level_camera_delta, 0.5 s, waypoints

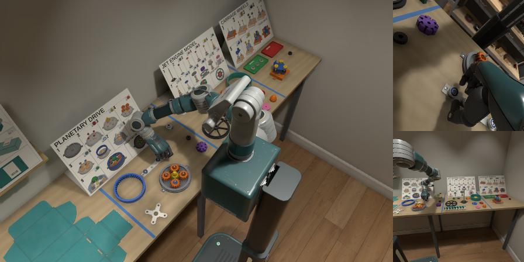R -163 1331 894, 0 100 -1, 84 -1 -55, 18, tips 17 23 107, 17 70 108, 6 44 74, -10 40 66, -21 39 59. Base. Camera 1351, 0 79 61, 100 0 0

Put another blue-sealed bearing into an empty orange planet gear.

R501520501500500500501t500500500i500500500m500500500l500500500 B500500500
